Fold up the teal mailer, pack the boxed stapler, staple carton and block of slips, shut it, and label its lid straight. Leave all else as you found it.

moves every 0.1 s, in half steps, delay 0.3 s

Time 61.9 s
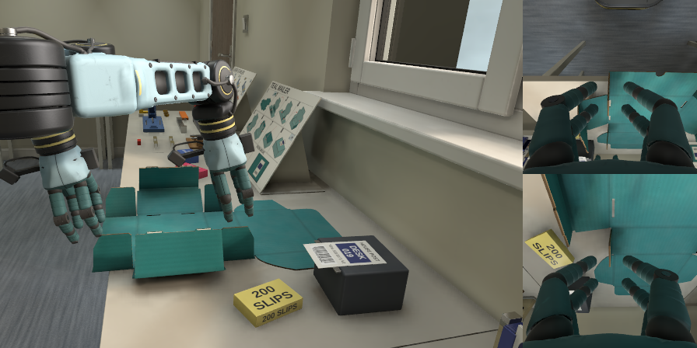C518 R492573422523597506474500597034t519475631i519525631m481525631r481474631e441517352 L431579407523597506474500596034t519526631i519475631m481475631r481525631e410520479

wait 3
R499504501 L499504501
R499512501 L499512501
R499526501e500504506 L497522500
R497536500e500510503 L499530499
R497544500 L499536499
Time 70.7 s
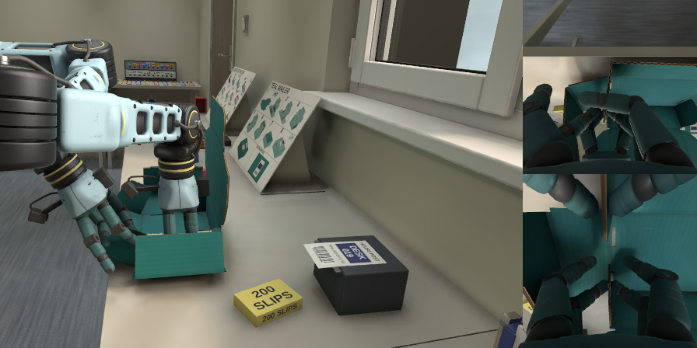C518 R468591416504600501474500596034t519475631i519525631m481506625r481492626e441522345 L445587411552584515474500596040t519475603i519419622m481478630r481501628e410520476

hold
hold
Lt500500501i500495497m500490499r500502501
Lt500499500i500495496m500490498r500502500
Lt500499501m500490498
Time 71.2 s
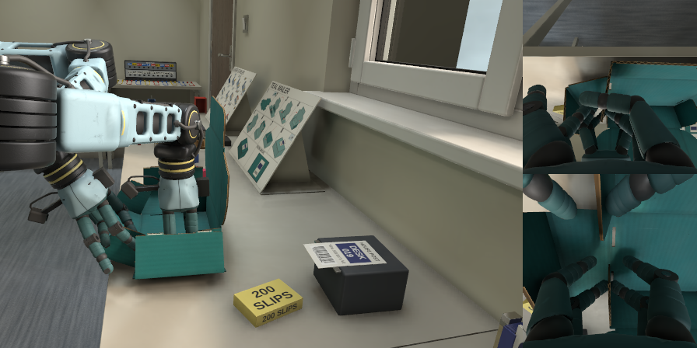C518 R468591416504600501474500596034t519475631i519525631m481506625r481492626e441522345 L445587411552584515474500596046t519476604i519413619m481463631r481501627e410520476

Lm500493498r500501500
Lt500500502i500499499
L496500504t500502502i500499499
L487500510499502501500t500503502i500499499
L472502515499504504500t500504502
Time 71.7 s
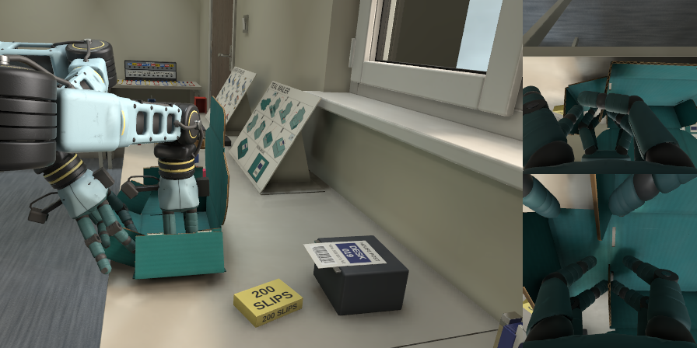C518 R468591416504600501474500596034t519475631i519525631m481506625r481492626e441522345 L445587411552584515474500596050t519474604i519408615m481451628r481503628e410520476

L455506512497506509500t500503501
L441512504497504511500t500501499
L431518494496502516500t500499498m500499501
L426524487496502516500t500498499m500500502e501516496
L428528483496500518500e503516489
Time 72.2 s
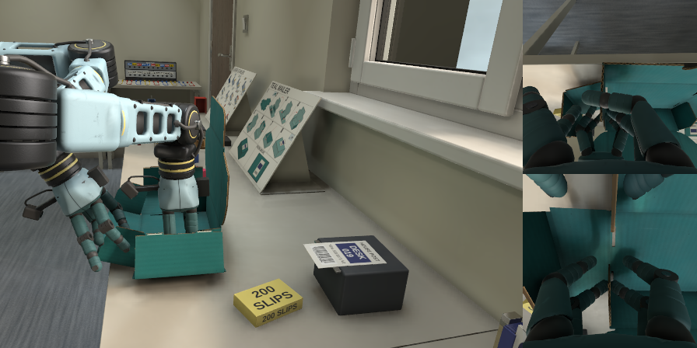C518 R468591416504600501474500596034t519475631i519525631m481506625r481492626e441522345 L440588413550586512476500597054t519478606i519407614m481450628r481503628e410520479

L440538484497500514500m500500502
L460552487t500499500m500499502
L483558492499500504500m500499501
L500556494
L514536500499500501500
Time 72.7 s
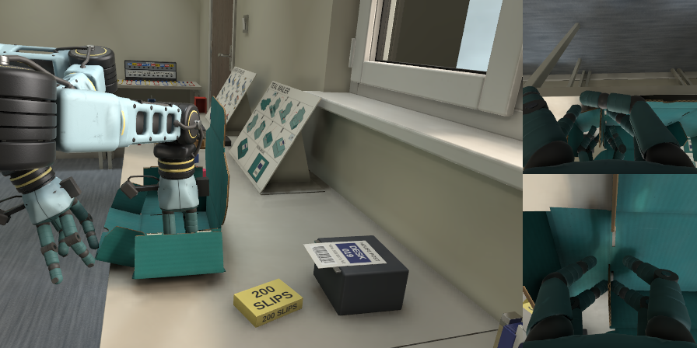C518 R468591416504600501474500596034t519475631i519525631m481506625r481492626e441522345 L427594410541591510477500597053t519476604i519407614m481449630r481503628e410523478

L523512502
L527488507500500497500
L527476507501500493500
L526470508503500489500
L526470508503500489500
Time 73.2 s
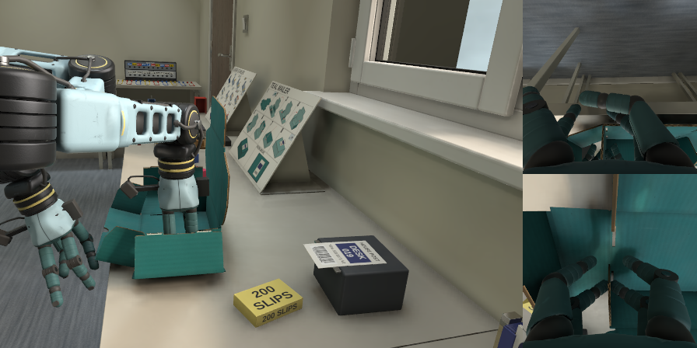C518 R468591416504600501474500596034t519475631i519525631m481506625r481492626e441522345 L428602409539591510476500597052t519475604i519407614m481448631r481503628e410528476

L526472508
L528472508
L531476508500500497500r500501501
L533478509
L533484509
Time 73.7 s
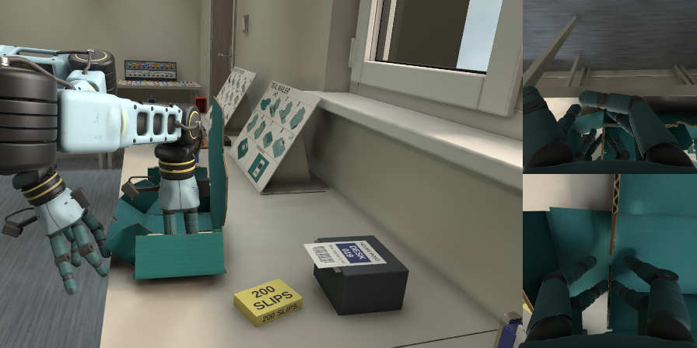C518 R469592416504600501474500597034t519475631i519525631m481506625r481492626e441523345 L433596411545589511476500597052t519475604i519407614m481448631r481503628e410525477

L533486509
L530490509r500499500
L528492508r500498499
L524496507r500497499
L520496505
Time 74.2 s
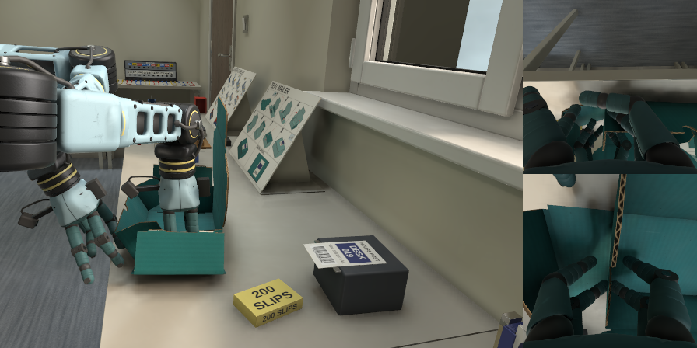C518 R469591416504600501474500597034t519475631i519525631m481506625r481492626e441522345 L439593412546588511476500597052t519475604i519407614m481448631r481504628e410523479

Lr500499500
L509498503r500501500
Lr500503501
Lr500504501
Lr500505502
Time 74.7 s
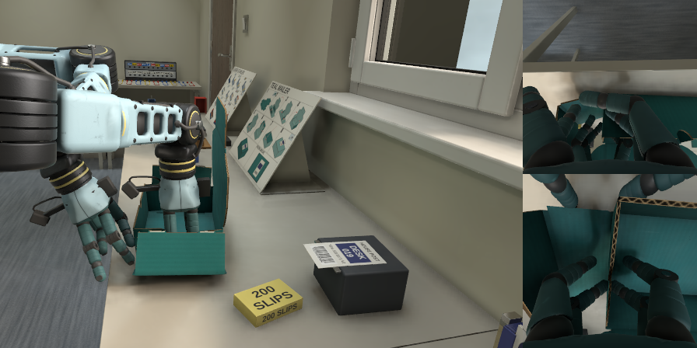C518 R469592416504600501474500597034t519475631i519525631m481506625r481492626e441522345 L443592413545589511476500597052t519475604i519407614m481448631r481501627e409523480

Lr500505503
hold
Lr500501502
Lr500497500
Rt500513500i500492500 Lr500494499
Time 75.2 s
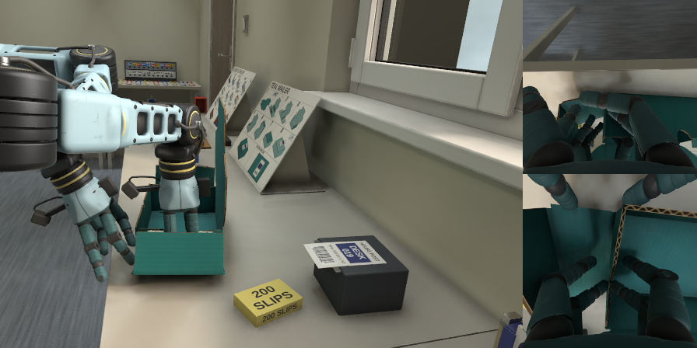C518 R469592416504600501474500597034t519475631i519525631m481506625r481492626e441522345 L443592413545588511476500597052t519475604i519407614m481448631r481506629e409523480

Rt500516498i500486496 Lr500491497
Rt500516498i500486496 Lr500491495
Rt500516496i500486496
Ri500488496 Lr500498497
Rt500509497i500489496 Lr500503499
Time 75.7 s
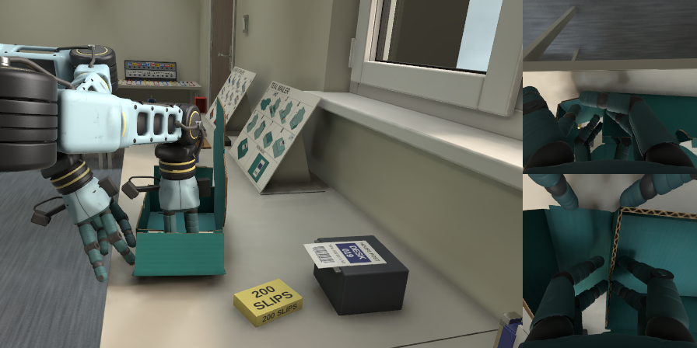C518 R469592416504600501474500597012t519488630i519516630m481506625r481492626e441523345 L443592413545588511476500597052t519475604i519407614m481448631r481501628e409523480

Rt500512495i500487494 Lr500508502
Lr500511504
Lr500513505
Rt500507496 Lr500509504
Rt500510493 Lr500502503
